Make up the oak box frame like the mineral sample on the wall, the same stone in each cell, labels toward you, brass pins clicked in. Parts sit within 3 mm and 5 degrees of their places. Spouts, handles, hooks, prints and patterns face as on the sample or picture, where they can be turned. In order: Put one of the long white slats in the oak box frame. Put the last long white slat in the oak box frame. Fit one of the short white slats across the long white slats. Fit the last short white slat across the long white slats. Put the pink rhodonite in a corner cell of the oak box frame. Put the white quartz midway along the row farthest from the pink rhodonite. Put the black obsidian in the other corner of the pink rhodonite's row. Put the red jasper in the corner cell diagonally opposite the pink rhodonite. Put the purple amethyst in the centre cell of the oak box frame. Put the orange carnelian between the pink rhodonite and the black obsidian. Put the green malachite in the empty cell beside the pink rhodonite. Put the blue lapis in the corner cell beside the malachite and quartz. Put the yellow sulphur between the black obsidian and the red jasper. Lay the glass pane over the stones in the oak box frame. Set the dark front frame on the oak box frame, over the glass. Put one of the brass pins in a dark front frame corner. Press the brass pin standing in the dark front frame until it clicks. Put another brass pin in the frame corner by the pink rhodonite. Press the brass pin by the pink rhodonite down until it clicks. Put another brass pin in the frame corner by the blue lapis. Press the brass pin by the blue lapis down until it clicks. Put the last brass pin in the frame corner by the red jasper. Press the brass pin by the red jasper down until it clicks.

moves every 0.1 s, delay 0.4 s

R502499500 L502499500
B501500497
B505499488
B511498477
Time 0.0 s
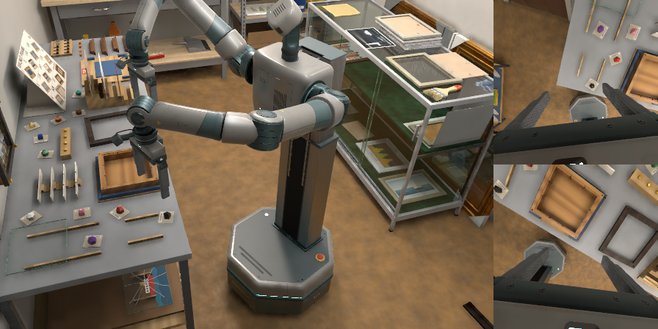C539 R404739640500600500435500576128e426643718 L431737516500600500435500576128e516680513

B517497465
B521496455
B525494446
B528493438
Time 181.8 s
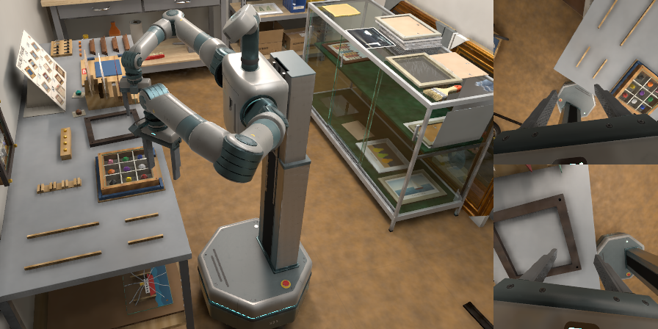C539 R385782691500600500600500498091e421703763 L437732529500600499415500552090e499670466

hold
hold
hold
hold
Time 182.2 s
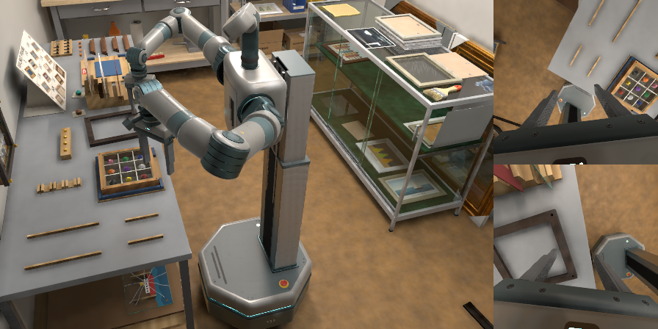C539 R388782696500600500600500494091e428703770 L433732532500600500417500555090e490670470

hold
R501499499
hold
hold
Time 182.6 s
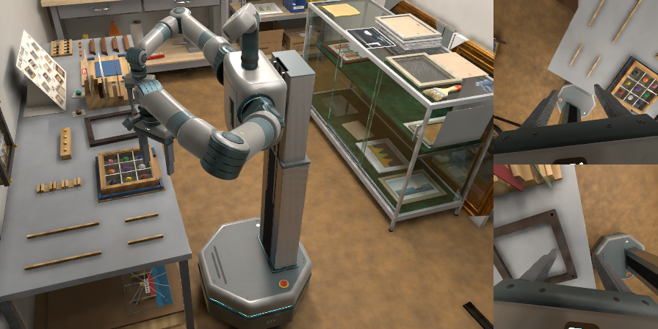C539 R388782696500600500600500494091e428703770 L433732533500600500417500555090e490670470

hold
R495499500500492500460
R489499500500483500460
R481499500500474500466
R478500500500469500500
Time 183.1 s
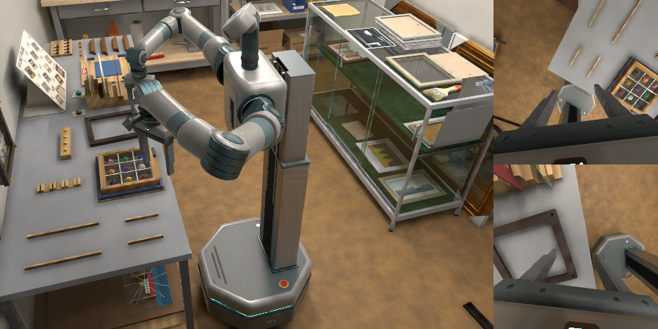C539 R388782696500600500600500494091e428703770 L433732533500600500417500555090e490670470

R481504500500474500500
R488508500500482500500
R495507500500491501500
R499504500
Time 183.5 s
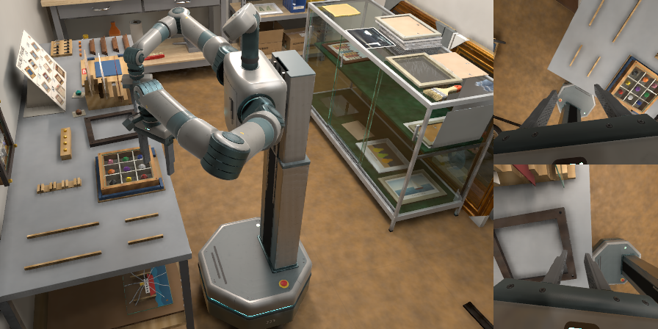C539 R384782696500600500599500512043e427702769 L433732533500600500417500555090e490670470

hold
hold
hold
R501507500
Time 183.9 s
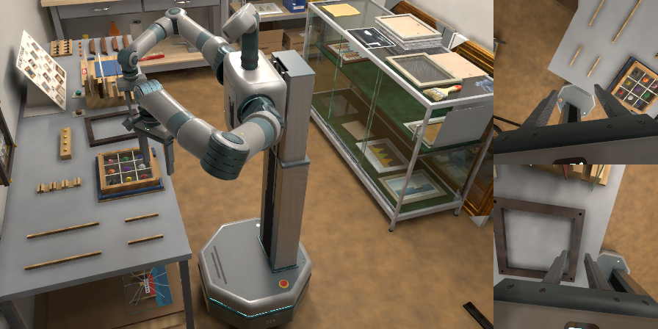C539 R378784696501600500593500536043e424703767 L433732533500600500417500555090e490670470

R501516500
R501525500e494503496
R501529500
R500526500
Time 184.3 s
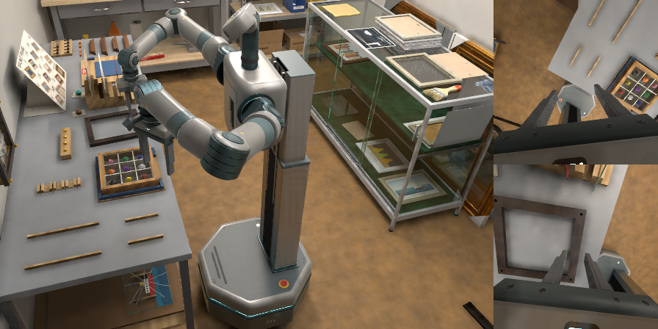C539 R378785696500600500593500537043e424703767 L433732533500600500417500555090e490670470

R501520500
R501511500
hold
hold
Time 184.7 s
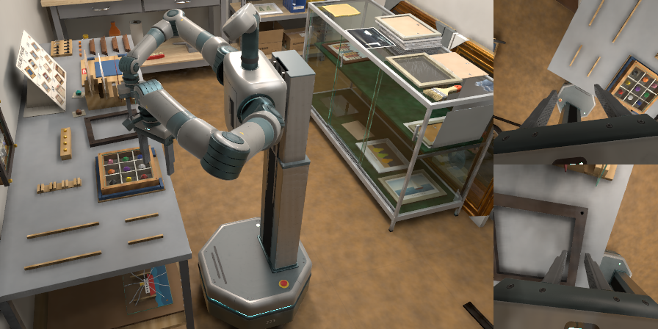C539 R378794696500600500593500537043e422704766 L433732533500600500417500555090e490670470

hold
R501499500500500500460
R501499499500500500460
R501499500500500500462
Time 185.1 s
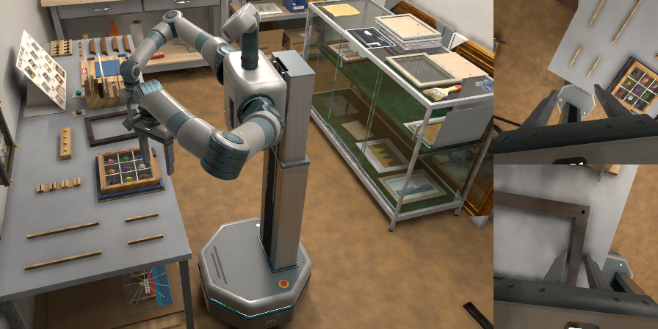C539 R378798696500600500593500537043e421705766 L433732533500600500417500555090e490670470

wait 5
R500499500
hold
hold
hold
R501487500
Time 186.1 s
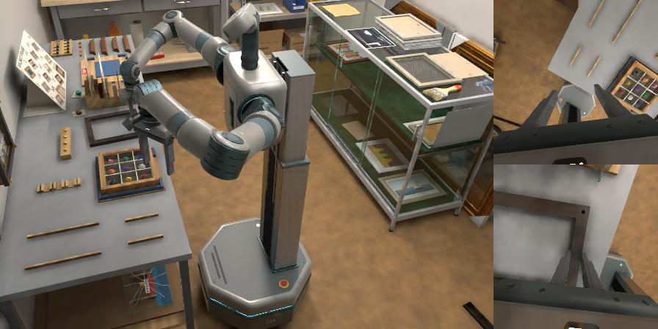C539 R378798696500600500593500537025e421705766 L433732533500600500417500555090e490670470

R501473499
R501456496500498500500
R501450490500494500500
R502461477500483500500e486482487
R502479463500473501500e474483477
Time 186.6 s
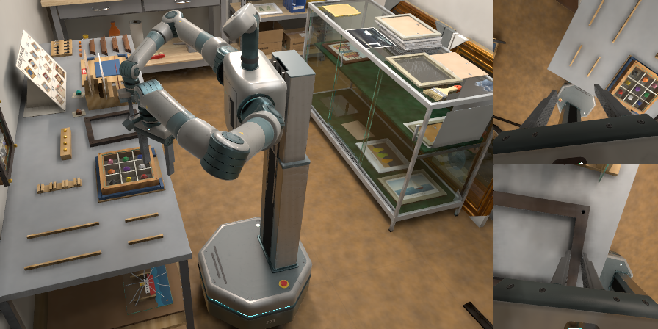C539 R378797697500600500593500537025e421705766 L433732533500600500417500555090e490670470

R503493454500466501500e466486469
R503498451500464501500e465489467
R503499451499464500500e465489463
R503499451499464500500
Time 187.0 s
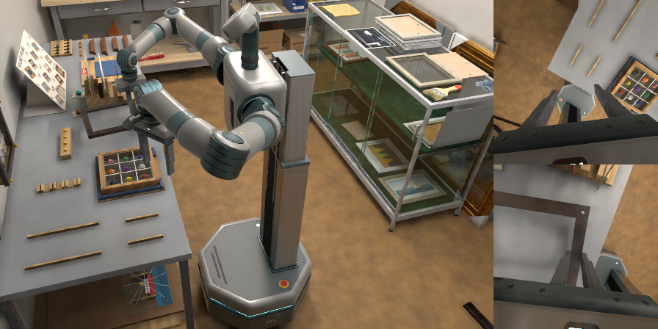C539 R378782693501600500590499544025e421701765 L433732533500600500417500555090e490670470

R504499451499464500500
R503499451499464501500
R503499451499464501500
R503499451499464501500e473494457
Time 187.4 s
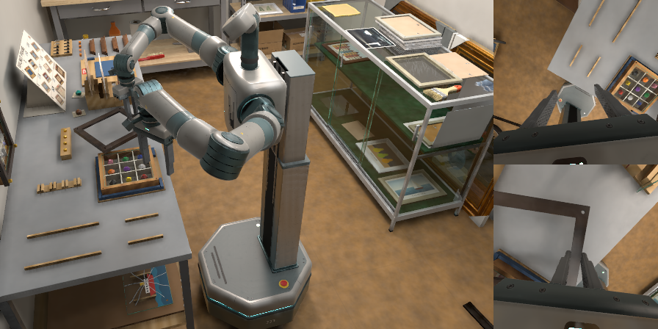C539 R379781677501600501562499578025e409696754 L433732532500600500417500555090e490670470

R503499452499465500500e475494457
R503499454499467500500e478495458
R503500462499473500500
R503501473499480500500
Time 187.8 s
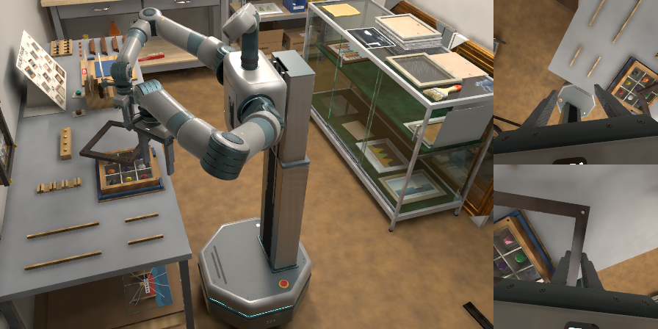C539 R380781659500600501521499598025e398694739 L433732532500600500417500555090e490670470

R502501486499489500500
R501500495
hold
hold
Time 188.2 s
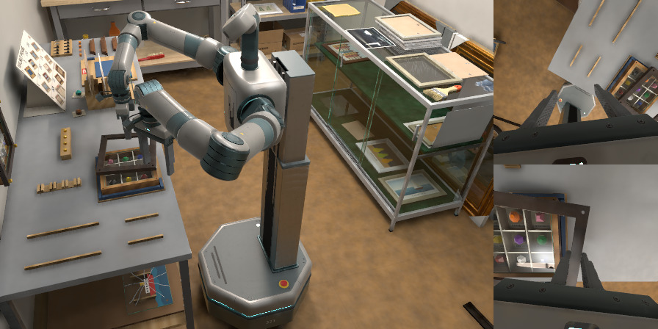C539 R380781643500600501480499598025e389692724 L433732532500600500417500555090e490670470

R501499500499500500500
R500499498
R497502490498500500500
R494504481497500501500
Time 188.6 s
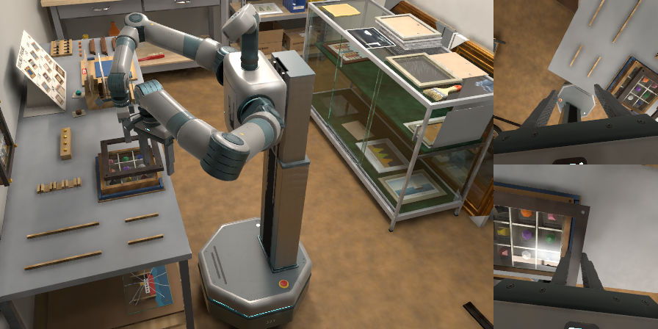C539 R380782639500600501471499596025e388692720 L433732532500600500417500555090e490670470

R493507477
R494507478497500501500
R496505486498500501500
hold
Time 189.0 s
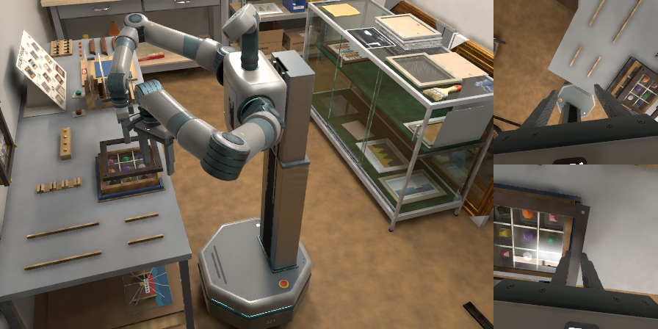C539 R380783637500600500471500596025e388692720 L433732532500600500417500555090e490670470

R500502499
R501504501
R501504500
hold
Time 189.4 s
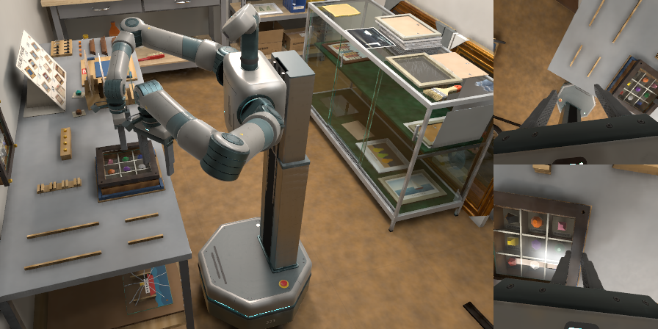C539 R377785630499600498471502596025e385694714 L433732532500600500417500555090e490670470

R500499498
R499499498
hold
R500500499
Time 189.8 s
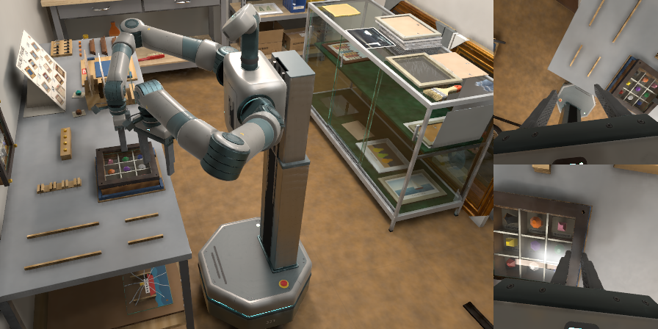C539 R377787630499600498471502596025e385695713 L433732532500600500417500555090e490670470

R500500500500501500500
R500501500501501500500
R501502501501500500500
R501503501501500500500
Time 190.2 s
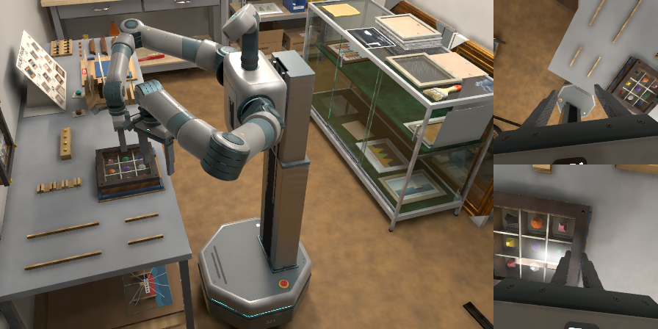C539 R377787630499600498470502595025e384696713 L433732532500600500417500555090e490670470

R501502502
hold
hold
hold
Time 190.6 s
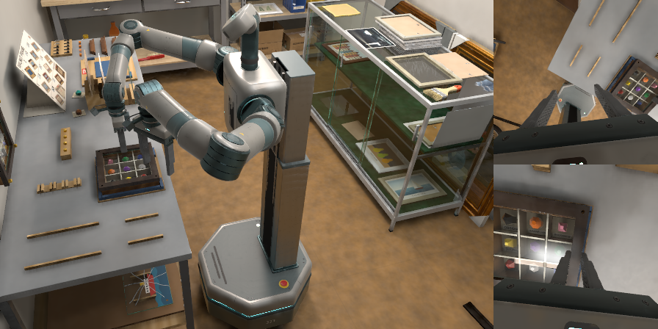C539 R377788630500600499470501596025e384696711 L433732532500600500417500555090e490670470

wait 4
R501500501
hold
hold
R501500501500500500510
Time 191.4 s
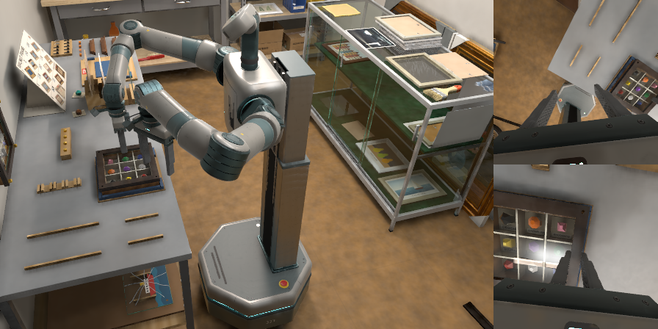C539 R377788630500600500470500596025e384696711 L433732532500600500417500555090e490670470

R501500501500500500509
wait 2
R501493500
R501481500e502487501
R492473501500500500494
R475474503
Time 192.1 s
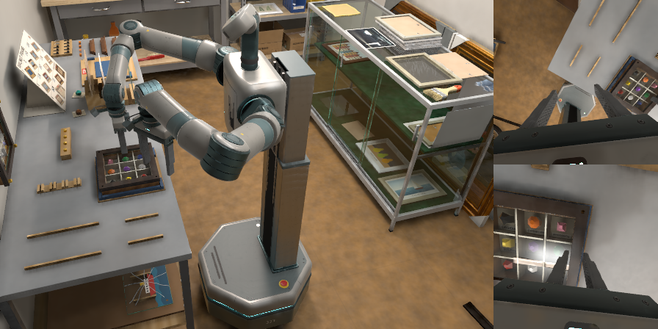C539 R377789630500600500470500596034e384696711 L433732532500600500417500555090e490670470

R458482504
R446490504
R442497505
R440499505e495505486
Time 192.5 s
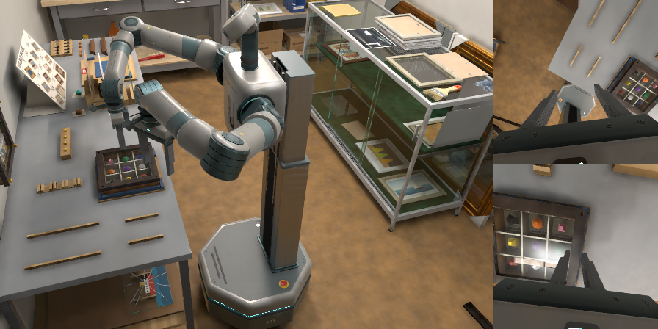C539 R375782630500600500470500595028e384693712 L433732532500600500417500555090e490670470

R440499505
R440499505
R441500505
R440499505
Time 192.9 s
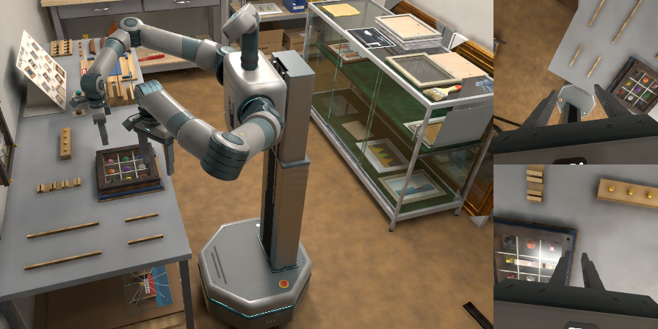C539 R356779631501600500470500596028e384693710 L433732532500600500417500555090e490670470

R441500505e492512465
R442501505e492512459
R453507504
R470514503
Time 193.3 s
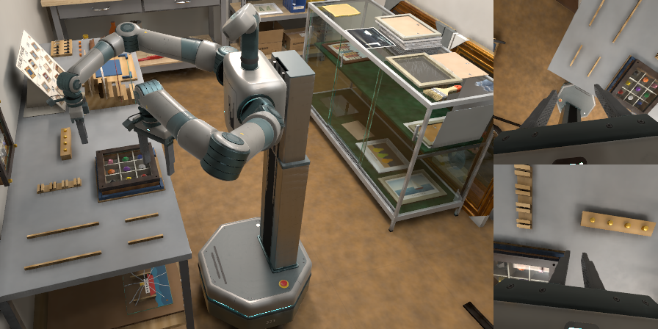C539 R335779633502600500470501596028e382696704 L433732532500600500417500555090e490670470

R486516502
hold
hold
hold
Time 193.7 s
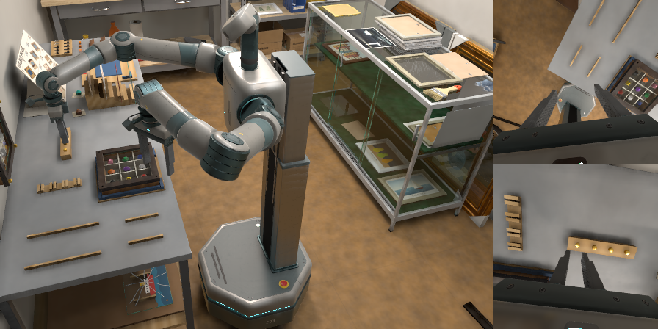C539 R316781634502600500470501596028e379700691 L433732532500600500417500555090e490670470

hold
R501500500
hold
R501501500
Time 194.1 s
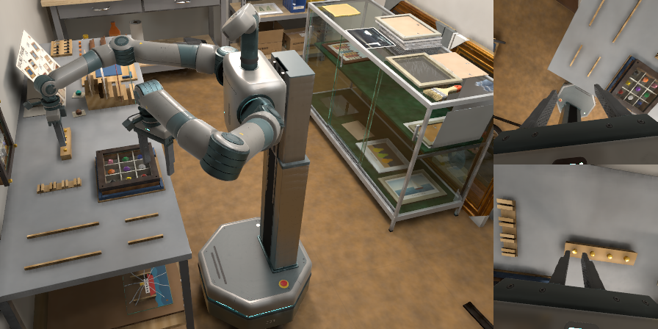C539 R313784634501600500470500596028e379703688 L433732532500600500417500555090e490670470

R502509500
R502518500
R502523500
R501521500
R501514500
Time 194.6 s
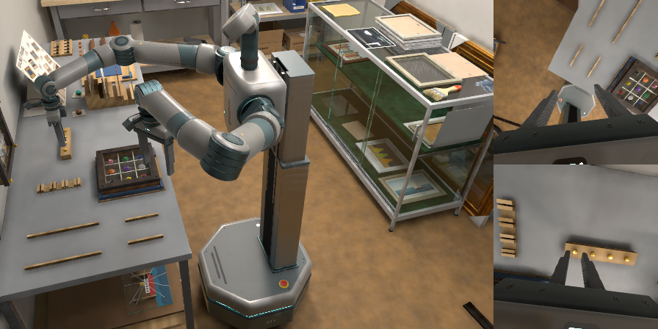C539 R313784634500600500470500596028e379703688 L433732532500600500417500555090e490670470

hold
hold
hold
R501499501500500501472
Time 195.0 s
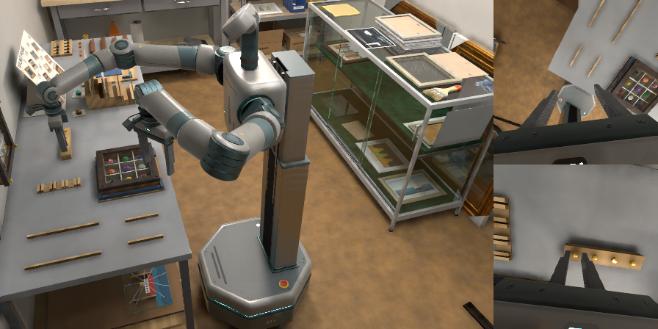C539 R314792634501600500470500596028e378708688 L433732532500600500417500555090e490670470

hold
hold
hold
hold
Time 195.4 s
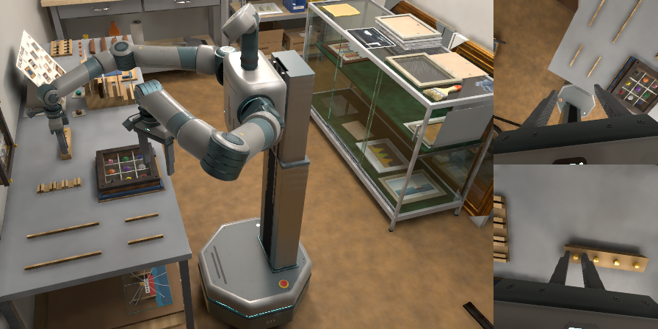C539 R314793634500600500470500596028e378709687 L433732532500600500417500555090e490670470

hold
R502487501
R502473501
R501457501e501477498
R504451498e501474496
R514459486e501477494
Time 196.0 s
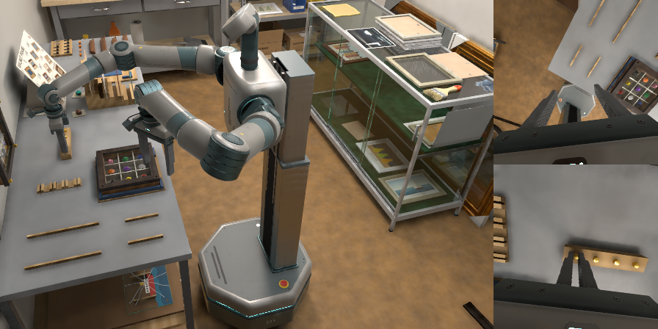C539 R313793634500600500470500596012e378709688 L433732532500600500417500555090e490670470

R527475470e501485491
R537490458e500491486
R541496452e500493482
R543499451e500494479
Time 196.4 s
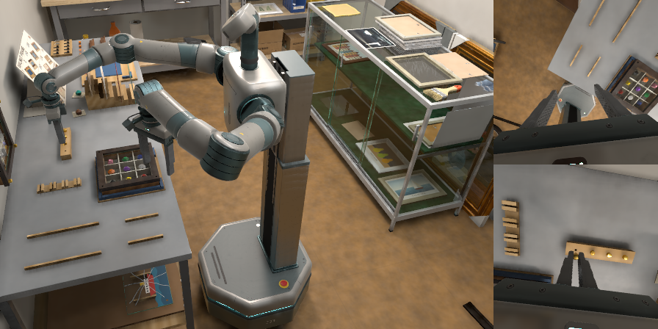C539 R314779633499600500470500596012e379701689 L433732532500600500417500555090e490670470

R544499451e500496477
R544498451499500499500e500497473
R544499451e501496471
R544499450
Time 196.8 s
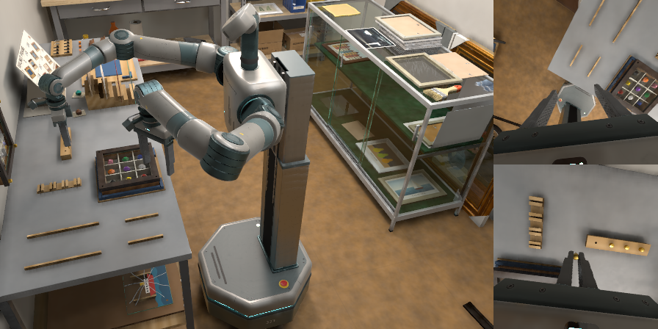C539 R326775618499600500470499596012e379696686 L433732532500600500417500555090e490670470

R544499450
R543499450
R543499451
R543499452e506500458
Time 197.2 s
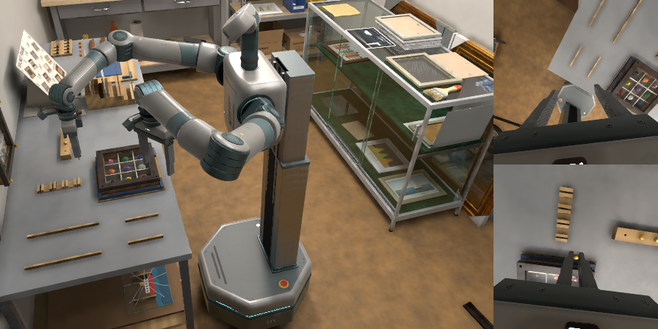C539 R342775601500600500471500596012e379694678 L433732532500600500417500555090e490670470

R541500455e508498459
R532504464
R522508476
R511507489
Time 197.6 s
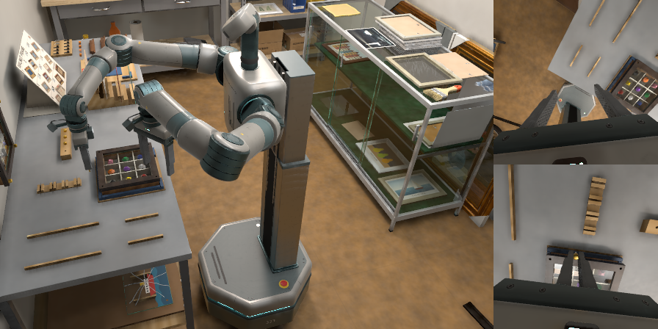C539 R357775582500600500471500596012e380693665 L433732532500600500417500555090e490670470

R505503497
hold
hold
hold
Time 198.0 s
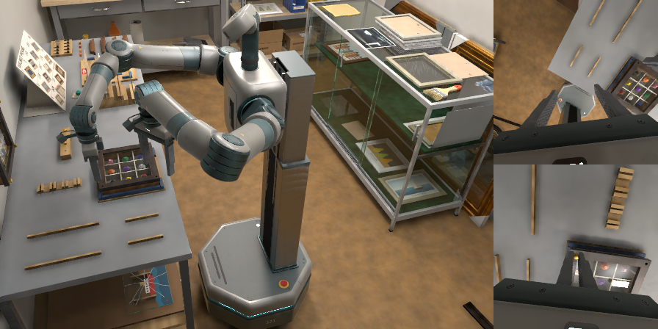C539 R367777570500600500470500596012e383692653 L433732532500600500417500555090e490670470

hold
R502501502
R504502503
R505504503
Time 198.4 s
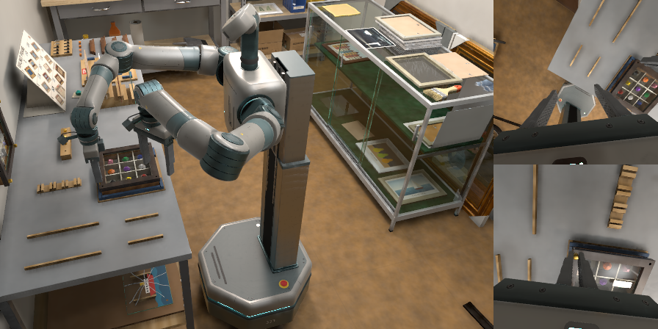C539 R368778569500600500471500596012e383693652 L433732532500600500417500555090e490670470

R504504503
R503505502
R502505502
R501506502
